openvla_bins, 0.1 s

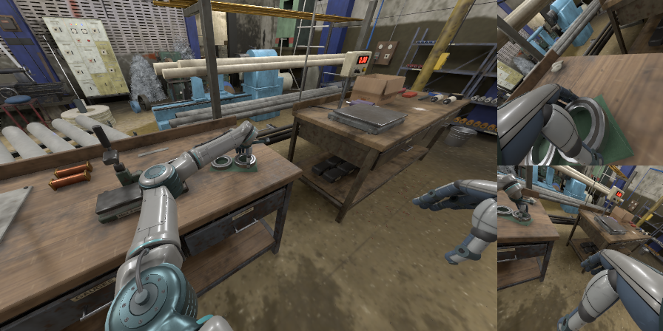R 334 106 296, -21 74 64, 33 -56 76, 93, tips 15 -10 122, 21 103 119, 4 105 123, -13 105 119, -28 101 98. L -10 -31 836, 0 81 59, 14 58 -80, 93, tips 15 11 122, 22 -105 118, 4 -106 122, -12 -102 119, -28 -96 101. Camera 500, 0 -81 -59

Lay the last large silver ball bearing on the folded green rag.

128 128 128 128 128 128 255 128 128 128 128 128 128 128 128 128 128 128 128 128 128 128 128 130 129 128 128 128 237 128 128 128 128 128 128 128 128 128 128 128 128 128 128 128
